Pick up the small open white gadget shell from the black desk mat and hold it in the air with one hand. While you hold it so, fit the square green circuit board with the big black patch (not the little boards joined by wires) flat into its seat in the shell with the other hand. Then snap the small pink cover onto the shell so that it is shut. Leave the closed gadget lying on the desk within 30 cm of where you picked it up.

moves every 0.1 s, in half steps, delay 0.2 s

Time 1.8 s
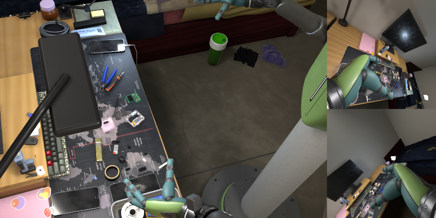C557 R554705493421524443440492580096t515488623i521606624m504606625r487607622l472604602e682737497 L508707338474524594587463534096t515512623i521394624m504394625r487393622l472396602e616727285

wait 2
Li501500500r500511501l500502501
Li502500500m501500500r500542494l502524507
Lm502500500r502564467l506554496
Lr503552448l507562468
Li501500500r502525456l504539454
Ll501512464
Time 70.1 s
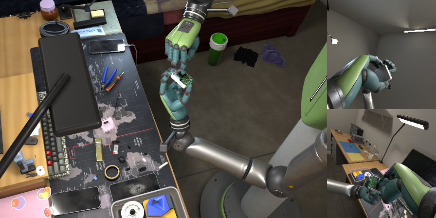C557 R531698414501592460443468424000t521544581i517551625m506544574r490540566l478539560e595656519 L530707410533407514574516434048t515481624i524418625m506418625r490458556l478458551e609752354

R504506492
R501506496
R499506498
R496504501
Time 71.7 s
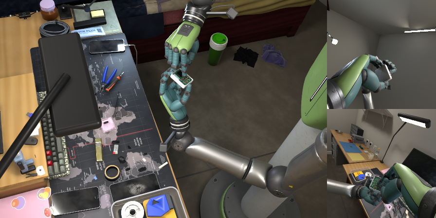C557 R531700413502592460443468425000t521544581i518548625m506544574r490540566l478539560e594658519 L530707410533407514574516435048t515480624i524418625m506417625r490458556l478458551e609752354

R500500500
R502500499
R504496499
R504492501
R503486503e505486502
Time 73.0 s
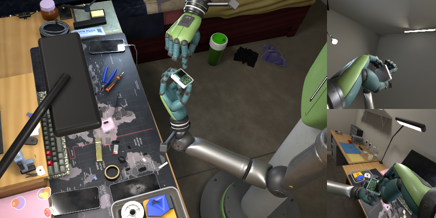C557 R530693415501592460443468425000t521544581i517548625m506544574r490540566l478539560e595655520 L530707410533407514574516434048t515481624i524418625m506418625r490458556l478458551e609752354

hold
Ri500501500
Rt500501507i499509502
Rt498492529i498523504
Rt495468543i496545503
Rt494449535i497546500l501500500
Rt496454516i500539495
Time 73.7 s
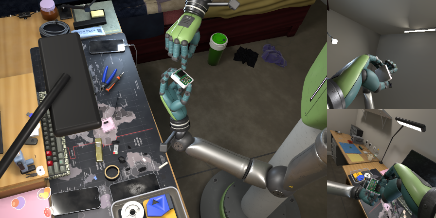C557 R531693415501592460443468425000t520542598i516558627m506544574r490540566l478539560e595655520 L530707410533407514574516435048t515481624i524418625m506418625r490458556l478458551e609752354

Rt498471500
Rt500488497
hold
hold
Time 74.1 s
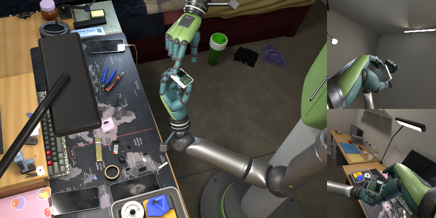C557 R531693415501592460443468425066t515491624i515600625m506544574r490540566l478539560e595655520 L530707410533407514574516435048t515481624i524418625m506418625r490458556l478458551e609752354

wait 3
R500502500t500509501i500498500
R498506501t500515501i500492500
R496510499t500517501i500490500
R495514498t500514501
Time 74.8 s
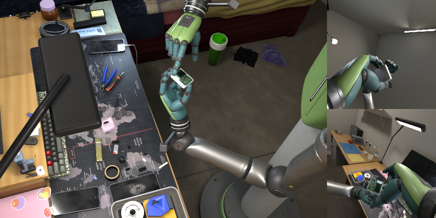C557 R531693415501592460443468425068t515489623i515600625m506544574r490540566l478539560e595655520 L530707410533407514574516435048t515481624i524418625m506418625r490458556l478458551e609752354

R495518498501500502500t500507500i500492499
R493520498t500504500i500496500
R493516498i500495500
R495514498t500507500i500494500m500500499r500500499
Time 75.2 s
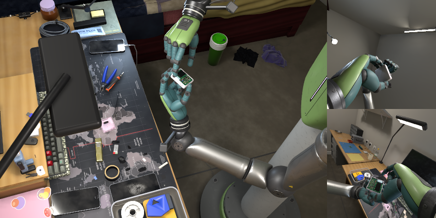C557 R530696415501592460443468424044t515508624i515589625m506544574r490540566l478539560e594657519 L530707410533407514574516435048t515481624i524418625m506418625r490458556l478458551e609752354

R495512498t500501500i500498500m500500499r501500500
R495512498m501500500r500500501
R497508499m500500501r500500501
R499506498
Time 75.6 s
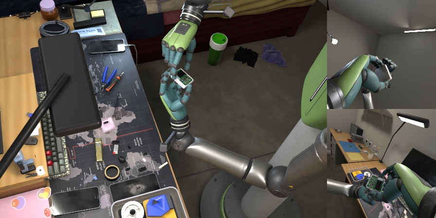C557 R528700414501592460443468424036t515512624i515582625m506544574r490540566l478539560e593659518 L530707410533407514574516435048t515481624i524418625m506418625r490458556l478458551e609752354

hold
hold
Rt500503500i500497500
Rt500506500i500495500
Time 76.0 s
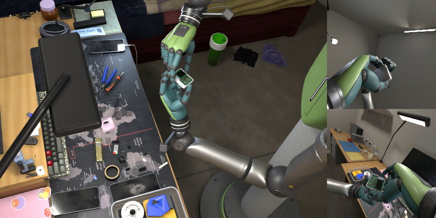C557 R528701414501592460443468425039t515510624i515584626m506544575r490540567l478539560e593660518 L530707410533407514574516435048t515481624i524418625m506418625r490458556l478458551e609752354

hold
Rt500504500i500495500
Rt500503500i500495500
Rt500503500i500495500
Rt500504500i499500500
Rt500509499i500490498m500500499r500500498l500501499
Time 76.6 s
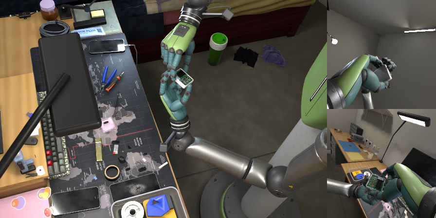C557 R528701414501592460443468425030t515516624i515577626m506544575r490540567l478539560e593660518 L530707410533407514574516434048t515481624i524418625m506418625r490458556l478458551e609752354

Rt501519497i502479496m500500497r500500497l501501498
Rt502528493i504470492l501501497
Ri504472492m500500497r500500497
Rt502529492i503471491m500500497r500500497l501500498
Rm500500497r500500497l500500498
Rm500500497r500500497l500500498
R499500503i505471492m500500497r500500497l500500498
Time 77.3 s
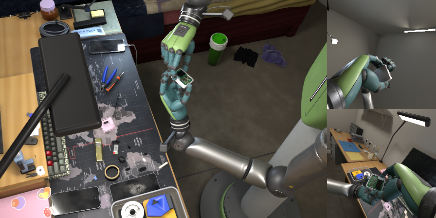C557 R528701414501592460443468425027t515518624i515576625m506544571r490540562l479540556e593660518 L530707410533407514574516434048t515480624i524418625m506418625r490458556l478458551e609752354

Lt502474493i499515499m500514497
Rm500500497r500501497l500501498 Lt501491499i500505500m500505500
Lt500501500i500499500m500499500
R500500500m500500497l500501498 Lt500501500i500499500m500499500
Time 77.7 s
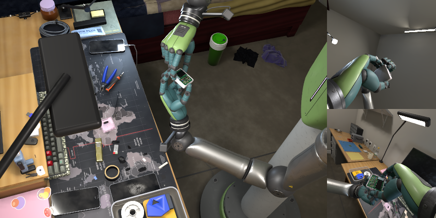C557 R528701414501592460443468424027t515518624i515576625m506544567r490540559l479540554e593660518 L530707410533407514574516434048t515481624i523418625m506418625r490458556l478458551e609752354

Lt500501500i500498500m500498500
Rm500501498r499501499l500501499 Lt501502500i500498500m500498500
Lt501507500i500495500m500495500r500501501l500501501
Lt500513500i500491500m500491500r500503503
Rr500502499 Lt500511500i500494500m500494500r500502506l501502505
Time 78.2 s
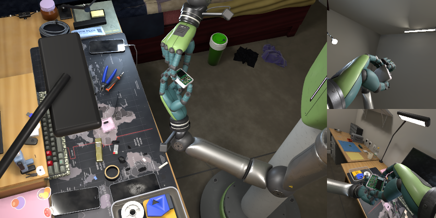C557 R528701414501592460443468425027t515518624i515576625m506544563r490541557l478541552e593660518 L530707410533407514574516434054t515483625i524415625m506415625r490458556l478458551e609752354

Lt500506500i500498500m500498500l501501503
Li500503500m500503500l501501506
Li500504500m500504500r500500502
Lr500500502l500501504
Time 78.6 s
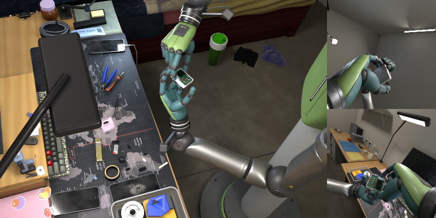C557 R528701414501592460443468424027t515518624i515575625m506545563r490543556l478542551e593660518 L530707410533407514574516435072t515495625i524408625m506407625r490460561l478460555e609752354

Lr500500502l500500502
L500502500r500500502
L497506499r500500502
L495514498
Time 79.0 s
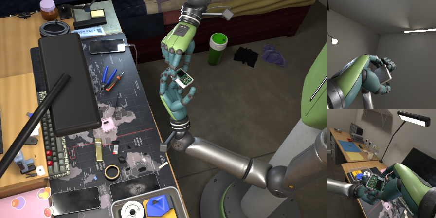C557 R528701414501592460443468424027t515518624i515576625m506545563r490543556l478542551e593660518 L530707410533407514574516435069t515495625i524411625m506411625r490460564l478461559e609752354

L491522493498500501500
R497500503500502500500 L487528488495498504500
R490502514499506498500e506492504 L483528476484498510500
R482504528499512496500 L480524462476496515500
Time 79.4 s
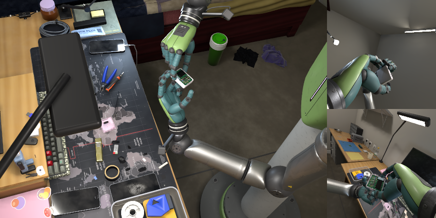C557 R528701414500592460443468425027t515518624i515575625m506545563r490543556l478542551e593660518 L528712408534407516574516435069t515495625i524411625m506411625r490460566l478461559e607752353

R471506542498520494500 L477516449465494521500
R461510556497528492500 L477510440456494524500
R456518562497532491500 L477504434452494528500e466482417
R458528560497536491500 L478502433453492529500e468478422
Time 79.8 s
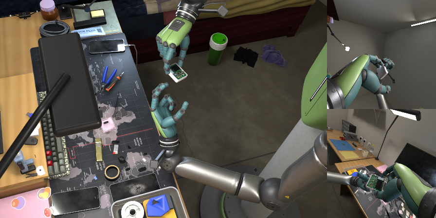C557 R522702421499591459433469432027t515518624i515575625m506545563r490543556l478542551e595659520 L524716401544418535574511434069t515495625i524411625m506411625r490460566l478461559e602751343

R460548555497540491500 L478502433453492529500
R466564542496540489500e491448482 L480502437452492528500
R474560528499534490500e480436469 L482502455464494524500
R481544519500526494500e478440463 L486502473474496518500
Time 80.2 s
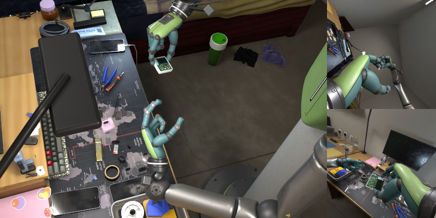C557 R513710433494590457415473454027t515518624i515576625m506545563r490543556l478542551e598655522 L520718387556446563576504435069t515495625i524411625m506411625r490460566l478461559e595746325

R489542512498520494500 L490502483480496516500
R491542510498520494500 L491500482482496515500
R483556517497526492500 L488502483475494519500
R475576526499538490500 L482504485466492529500
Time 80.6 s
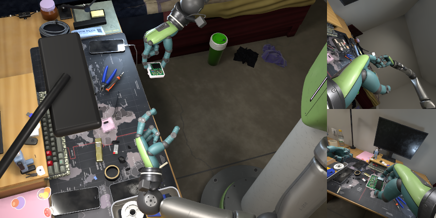C557 R510721437491590457407477471027t515518624i515575625m506545563r490543556l478542551e594646516 L518719382560468573578502437069t515495625i524411625m506411625r490460566l478461559e590740314

R472592529498546488500 L480504486462490535500
R471596532496548489500 L481504488460490538500
R472594529496546489500 L480506490458488538500
R473594526496546489500e492582471 L480506492458488538500
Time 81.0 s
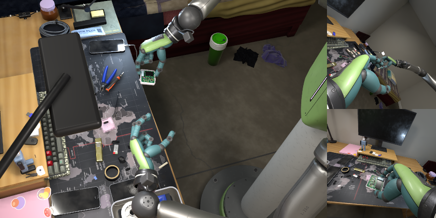C557 R504738442486590458401484499027t515518624i515575625m506545563r490543556l478542551e594670519 L514721379558501581581504442069t515495625i524411625m506411625r490460566l478461559e586735307

R473596525496546489500e487572464 L482506492460490538500
R473594525498546488500e485568457 L482506492460490538500
R476590521498542488500e486562456 L481508494459488540500
R481582517497534492500e489552457 L483508495459488540500
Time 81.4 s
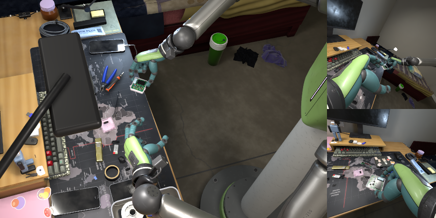C557 R498758448480590461406494533027t515518624i515575625m506545563r490543556l478542551e593689514 L509724377546541579583510446069t515495625i524411625m506411625r490460566l478461559e584728299

R488566513498522494500 L486506496463490534500
R494552506501512496500 L488504496468492530500
R497538503 L490504497476494523500
R500524500 L493504498486496514500
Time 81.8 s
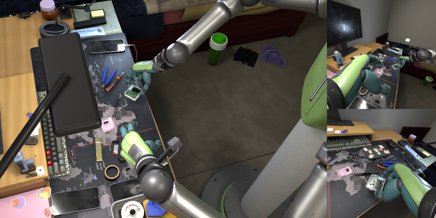C557 R494775452478591464415501553027t515518624i515575625m506545563r490543556l478542551e590702504 L504727375522575563583519448069t515495625i524411625m506411625r490460566l478461559e583721291

R500512500 L498502501494498506500
L500500500
hold
hold
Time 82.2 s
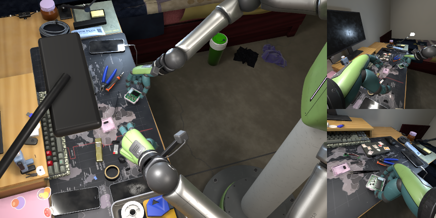C557 R494779452478591464416500554027t515518624i515575625m506545563r490543556l478542551e590704503 L503728375516580558583521448069t515495625i524411625m506411625r490460566l478461559e583720290

R500502500
R500506500
R499510498
R500510500
R500508500 L500500500498500501500
R500508500
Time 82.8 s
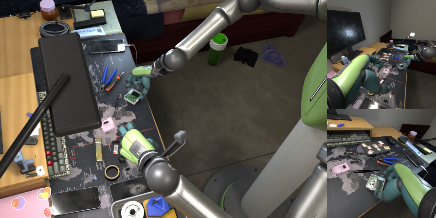C557 R494780452478591464416500554027t515518624i515575625m506545563r490543556l478542551e590704502 L503728375516580558583521448069t515495625i524411625m506411625r490460566l478461559e583720290

R500510500
R501510502
R501510502
R500500500
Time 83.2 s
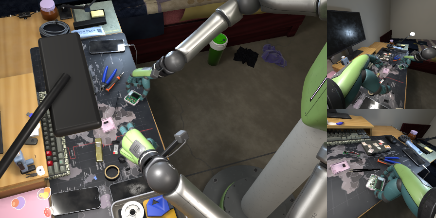C557 R493782452477591464416500554027t515518624i515575625m506545563r490543556l478542551e591706501 L503728375516580558583521448069t515495625i524411625m506411625r490460566l478461559e583720290

hold
hold
hold
hold
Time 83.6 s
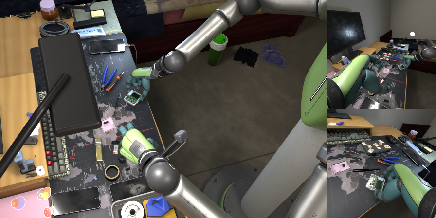C557 R493782452477591464416500554028t515517624i515575625m506545563r490543556l478542551e591706501 L503728375516580558583521448069t515495625i524411625m506411625r490460566l478461559e583720290

hold
Rt501515497i502485497
Rt500499500i500499500
Ri500501500
Rt500499500i500502500
Rt500499500i500502500
Rt500498500i500502500
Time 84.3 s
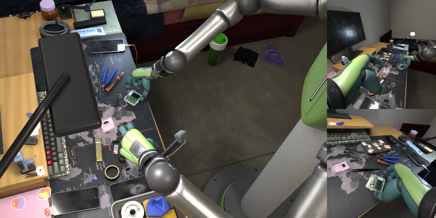C557 R493782452478591464416500554031t515515624i515577625m506545563r490543556l478542551e591706501 L503728375516580558583521448069t515495625i524411625m506411625r490460566l478461559e583720290

Rt500493500i500507500m500499504r500498504l501498502
Rt500495500i500508500m500498507r500499503l501498503
Ri499508500m500499509r500498507l501498506
Ri499503500r500500504
R500494500i500499500m500501504r500500504
R500486500t500501500i500498500m500500502r500500502l500500502
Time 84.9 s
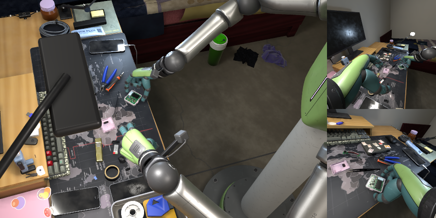C557 R494782452478591464416500554040t515510624i515586625m506543571r490541561l479539556e591706501 L503728375516580558583521448069t515495625i524411625m506411625r490460566l478461559e583720290

R501474502t500501500i500497500m500500502r500500502l500500502
R501462502
R498466501r500499501
R499482498r500499501
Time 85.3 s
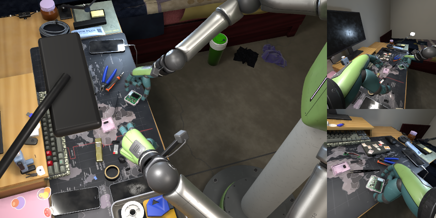C557 R494779452478591464416500554039t515510624i515585625m506543574r490541564l479539558e591705502 L503728375516580558583521448069t515495625i524411625m506411625r490460566l478461559e583720290

R500496500
Rr500500501
Rr500500501
hold
